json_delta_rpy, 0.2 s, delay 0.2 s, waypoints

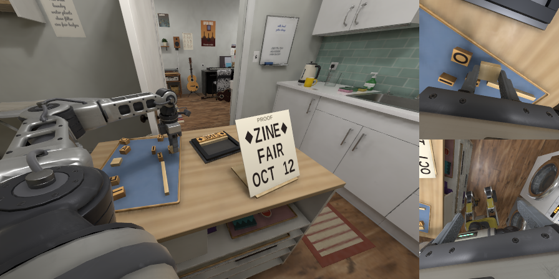R 300 -163 430, 0 0 -100, 0 -100 0, 110. L 347 525 71, -1 -1 -100, -24 -97 1, 39. Base. Head 45 32. Camera 104 63 414, 60 60 -52, 71 -71 0

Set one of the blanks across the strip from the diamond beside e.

{"left": {"position": {"x": 113.0, "y": -45.6, "z": -6.6}, "rotation": {"roll": 0.2, "pitch": -0.6, "yaw": -1.6}, "grip": 0.30}, "head": {"pan": -0.7, "tilt": -0.3}}
